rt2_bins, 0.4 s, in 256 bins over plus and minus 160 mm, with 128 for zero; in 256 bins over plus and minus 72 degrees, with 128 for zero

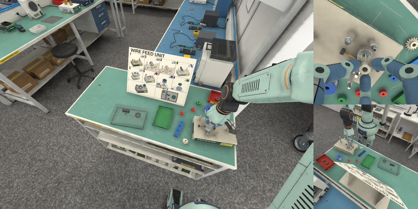R 398 62 935, 0 1 -100, -14 99 1, 21, tips 0 -18 146, 16 9 146, -16 9 146. Base. Camera 41 232 1525, 55 18 -82, 31 -95 0

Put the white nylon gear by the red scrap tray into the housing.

0 128 128 121 128 128 128 245 128 128 128 128 128 128 128 128 128 128 128 128
